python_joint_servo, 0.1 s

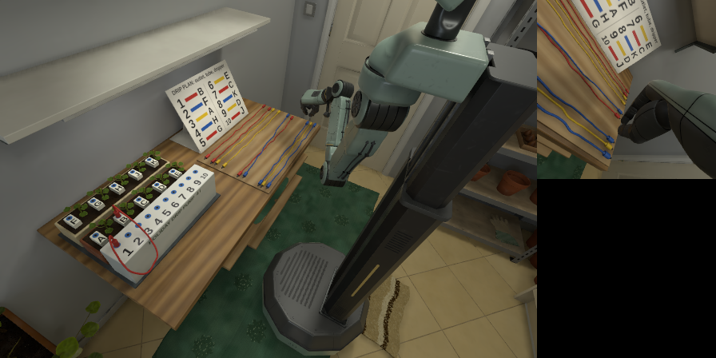R joints 66 15 124 27 -95 -58, 381 -447 931, 8 -43 -90, 99 -4 10, 0, tips 20 45 149, 22 67 150, 8 52 90, -13 48 80. Torso joints 571. Base. Camera 76 675 1613, 27 -64 -72, -88 -47 9
arm.servo_j([1.154, 0.257, 2.164, 0.475, -1.667, -1.010])
arm.gripper.move(0.000)
arm.move_thumb(0.020, 0.045, 0.149)
arm.move_index(0.022, 0.067, 0.150)
arm.move_middle(0.008, 0.052, 0.090)
arm.move_ring(-0.013, 0.048, 0.080)
torso.move(0.571)
base.move(0.000, 0.000, 0.000)

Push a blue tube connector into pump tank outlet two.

arm.servo_j([1.212, 0.222, 2.100, 0.477, -1.482, -1.203])
arm.move_ring(-0.013, 0.048, 0.079)
